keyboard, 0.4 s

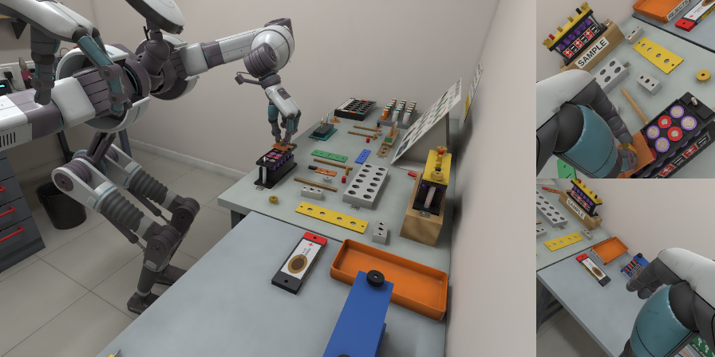R -299 136 498, 1 100 0, 98 -1 -19, 119, tips 21 -14 152, 30 130 154, 6 130 155. L 54 377 942, -2 100 7, -78 -6 62, 0, tips 21 -44 153, 24 -71 155, 9 -55 79. Base. Camera 1296, 1 49 87, 100 -2 0

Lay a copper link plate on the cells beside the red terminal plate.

L> f3 thumb 2 -1 0
